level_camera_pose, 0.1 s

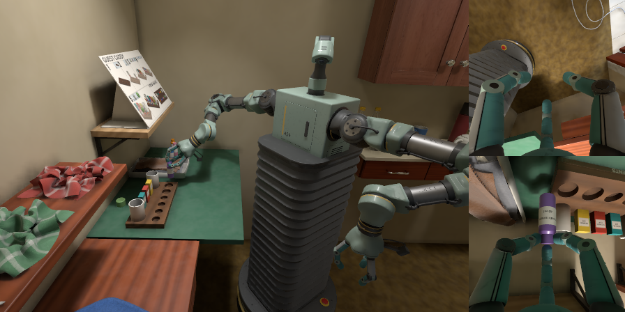R -296 575 1130, -76 64 -11, -16 -35 -92, 16, tips 0 -18 147, 16 10 146, -9 5 143. L 374 607 538, 0 100 0, 8 0 -100, 60, tips 0 38 146, 33 -19 146, -33 -19 146. Base. Camera 1511, 2 43 90, 100 -4 0
R426644532424564489484465408016t500500500i500500500m500500500 L593652384500600500508500400060t500500500i500500500m500500500 B500500500

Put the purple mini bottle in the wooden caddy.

R429644522423564491482465408001t500506498i494493497
